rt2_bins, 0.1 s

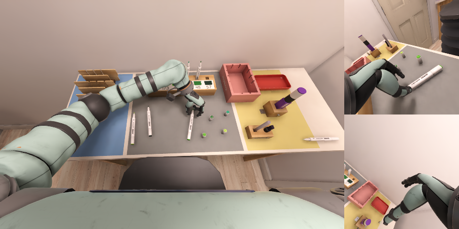R 421 -398 519, 0 0 -100, 100 0 0, 81, tips 13 -10 103, 18 89 104, 3 90 105. L 370 -94 44, -29 6 -96, 19 98 0, 15, tips 13 -20 105, 13 -59 106, 6 -36 62. Base. Head 0 57. Camera 122 -2 552, 43 0 -90, 0 -100 0

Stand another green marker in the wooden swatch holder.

0 128 128 128 128 128 128 0 128 128 128 128 128 128 128 128 128 128 128 122 128 128 128 207 128 128 128 128 128 128 128 128 128 128 128 128 128 128
